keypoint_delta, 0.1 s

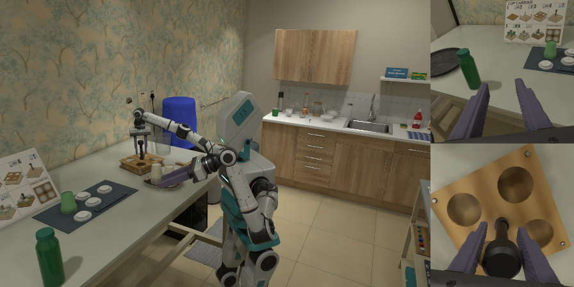R -470 744 1874, 0 100 0, -95 0 -32, 48. L -181 519 1018, -91 41 4, 4 0 100, 42. Base. Camera 1920, 1 34 94, 100 -2 0

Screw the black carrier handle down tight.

R500500500462500487538500512 L500500500 B500500500
